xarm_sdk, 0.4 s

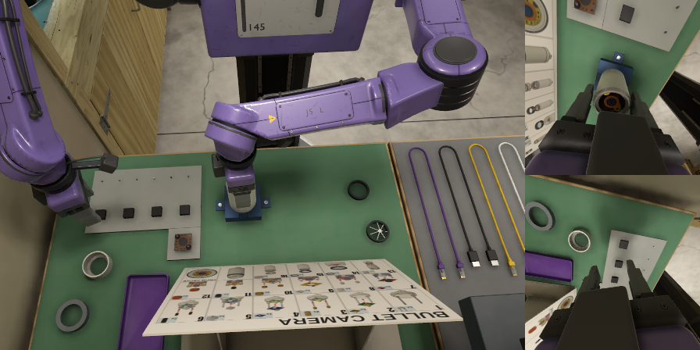R 440 -405 121, 0 0 -100, -93 -36 0, 50. L 404 -111 97, 0 0 -100, -100 -9 0, 67. Base. Camera 746 -87 796, -46 3 -89, 6 100 0
right.set_servo_cartesian([440.2, -405.4, 120.9, -179.9, 0.0, -68.8])
right.set_gripper_position(455)
left.set_servo_cartesian([403.7, -110.6, 97.4, -179.9, 0.0, -84.8])
left.set_gripper_position(603)
base.move(0.0, 0.0, 0.0)

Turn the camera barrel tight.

right.set_servo_cartesian([440.0, -405.4, 121.2, -179.9, 0.0, -68.8])
left.set_servo_cartesian([403.9, -110.2, 97.5, -180.0, 0.2, -22.4])
base.move(0.2, 0.0, 0.0)
